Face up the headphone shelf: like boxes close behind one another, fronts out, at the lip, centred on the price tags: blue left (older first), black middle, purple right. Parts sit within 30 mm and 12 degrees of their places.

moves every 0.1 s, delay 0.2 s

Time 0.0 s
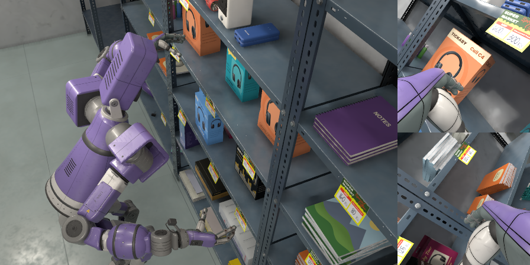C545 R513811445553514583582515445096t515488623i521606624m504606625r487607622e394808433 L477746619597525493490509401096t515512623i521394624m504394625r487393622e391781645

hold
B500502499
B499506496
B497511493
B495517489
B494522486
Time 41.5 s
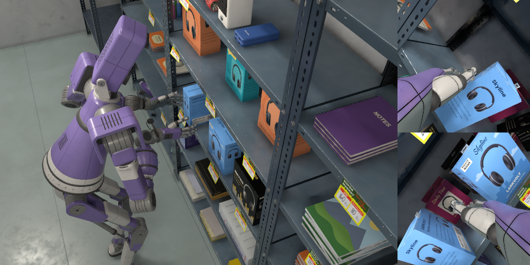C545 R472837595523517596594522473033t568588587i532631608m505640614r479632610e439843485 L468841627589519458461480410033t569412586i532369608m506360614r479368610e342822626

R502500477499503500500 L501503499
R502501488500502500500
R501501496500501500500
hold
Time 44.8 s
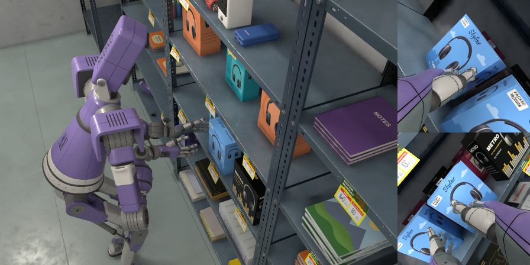C545 R474837570534519592590520462033t568588587i532631608m505640614r479632610e435835463 L504843580588518457460479411033t569412586i532369609m505360614r479368610e383846598

L520500500
L514500501
L505500500
L497500498
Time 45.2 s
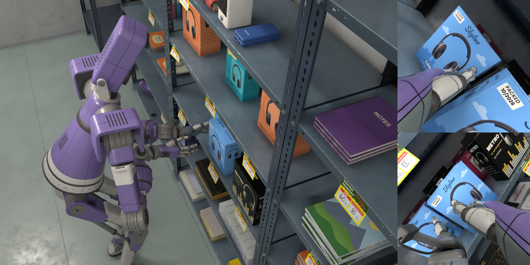C545 R474838570534519592590520462033t568588587i532631608m505640614r479632610e435835463 L513843579588518456460479411033t569412586i532369609m505360615r479368610e391846597

L487500494
L482500492
L486500493
hold
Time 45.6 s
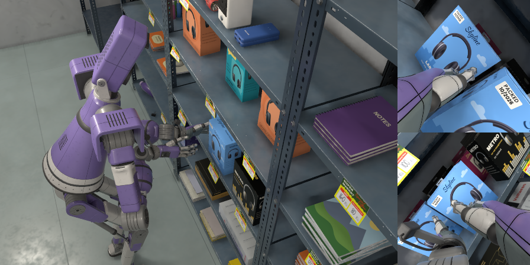C545 R474838570534519592590520462033t568588587i532631608m505640614r479632610e435835463 L511843578588519456460479411033t569412586i532369609m506360615r479368610e387846595

hold
hold
hold
R508500493 L498499499
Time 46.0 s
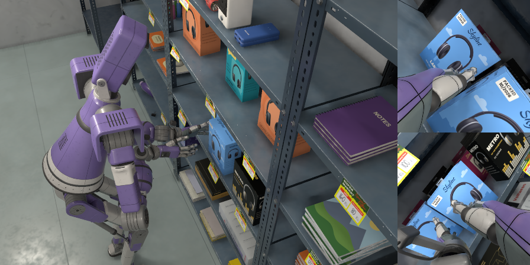C545 R474838570534519592590520462033t568588587i532631608m505640614r479632610e435835463 L508843577588519456460479411033t569412586i532369609m506360615r479368610e386846595

R516500485e505488483 L495498498e496500501
R523500477e501483475 L493497496e494500500
R527500473500499500500e498480471 L491495495500499500500e493500497
R529499472e498478472 L491495494
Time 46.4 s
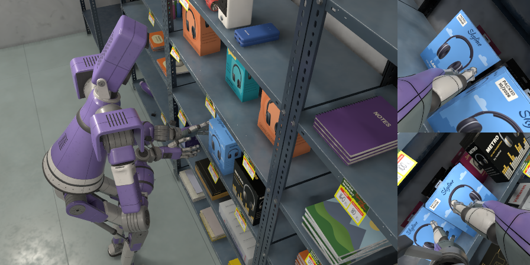C545 R478838566534519592590520462033t568588587i532631608m505640614r479632610e436830457 L507843576588519456460479411033t569412586i532369609m506360615r479368610e385846595

R529499474e497480476 L492495494501499500500
R525500479501500500500e496485483 L494496495
R518501485e495490489 L496497496
R510500492500500500500e497495495
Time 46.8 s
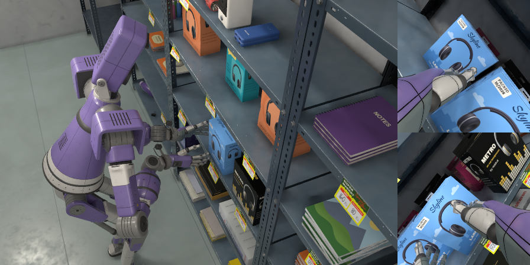C545 R489837554533519592591520463033t568588587i532631608m505640614r479632610e435822447 L503841574589519458461480410033t569412586i532369609m506360615r479368610e382846593

hold
hold
L500500500
R501500499 L500500499
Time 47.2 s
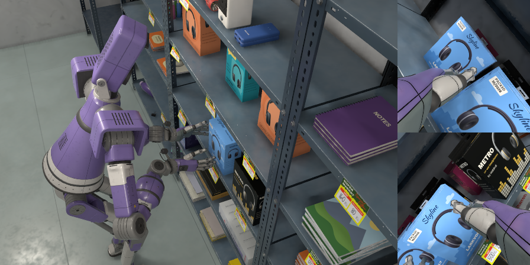C545 R493837551533519593591520464033t568588587i532631608m505640614r479632610e434821445 L502840573589519458461480410033t569412586i532369609m506360615r479368610e381846592

R509500494e499496496 L499498497
R517500489500499500500e499493493 L498497494500499500500
R522500489500498500500e501493493 L499496492
R524500491501498500500e503495496 L500496491
R523499497501498500500e504500501 L502496491e505500497
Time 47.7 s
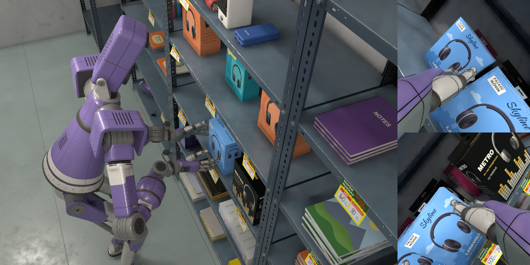C545 R497837548532519593591520465033t568588587i532631608m505640614r479632609e434818443 L502839572589519458462480410033t569412586i532369609m506360615r479368610e381846590

R522499502e505505506 L503497491e507501500
R519500506500499500500e505509509 L504497493500499500500e509501502
R515500508500499501500e505510511 L504497493e509500502
R506500509500498501500e502508509 L504498492500501500500
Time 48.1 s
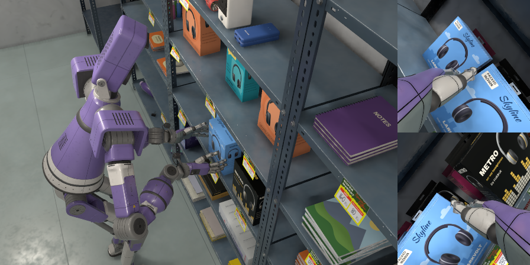C545 R507837547529518594592520467033t568588587i532631608m505640614r479632609e436820445 L503838568589519459462480410033t569412586i532369609m506360615r479368610e384846589

R498499509501498500500e499507506 L503499490499503500500
R495500508501497500500e497506505 L503500491499503500500
R495499507e497505504 L503500492500503500500
Re497504504 L502499493
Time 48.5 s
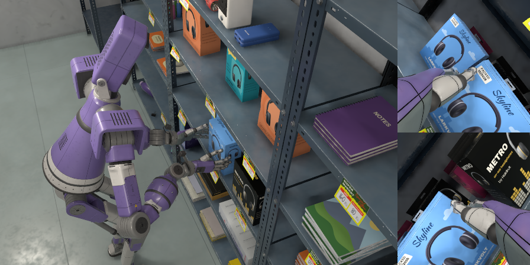C545 R509837551526517595593521470033t568588587i532631608m505641614r479633609e436823448 L504837564588519457461479410033t569412586i532368608m506360614r479367609e386846589

R497498504501498500500i500497503m500498502r500497502e497503503 L502498495
R498495503i500496504r500496503e498502502 L501495496i500504503r501504503
R498492503i500495505m501496504r500495504e501501501 L501492496499502499500i500505504m500503502
R498491503i500494505m501495504r500494505e503499499 L501490496i500506504m501503503r501505504
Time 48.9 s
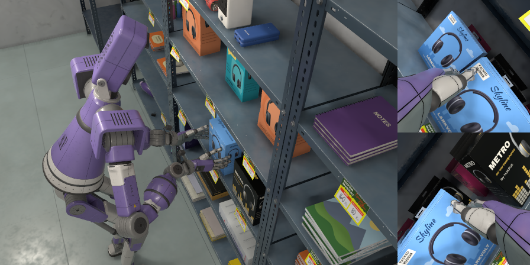C545 R508837551526518595593521471036t568588587i532635605m505643612r479636606e435824449 L504837563588519457460480410036t569412586i532365606m505357613r478365607e387846589

R497491504i500493505m501495504 L501490496i500506505m501504503
R497493504i500493505m501495504r500493505 Li500507505r501506505
Ri500493505m501495504 Li500507506m501505504r501507505
Rr500493505 Li500508506
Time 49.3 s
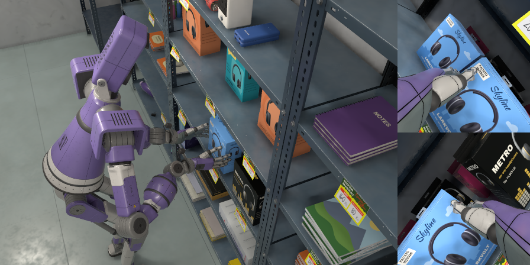C545 R508833551526518595593521470035t568588587i532633607m505642613r479634608e436824449 L504833563588519457461480410036t569412586i532366606m505358613r478365607e388846589

R497499504i501493506m502495504r501493505 Li500508506m501505504r501507505
Ri501492506 Li500509506r501507505
R495499506m502494504r501493505 L500499497r502507505
R487499512r500493505 L492498503i500509506r502507505
